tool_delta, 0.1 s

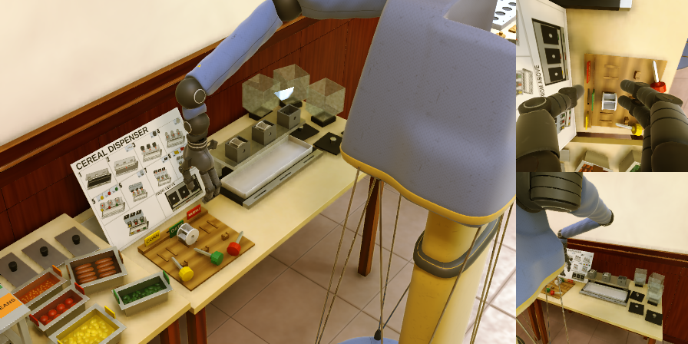R -177 1364 1712, -1 100 3, 74 3 -67, 60, tips 0 -42 176, 15 41 178, -15 40 178. Base. Camera 1522, 1 60 80, 100 -1 0

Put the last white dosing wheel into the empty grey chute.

R453513521501499500501t500500500i500500500m500501500 B500500500
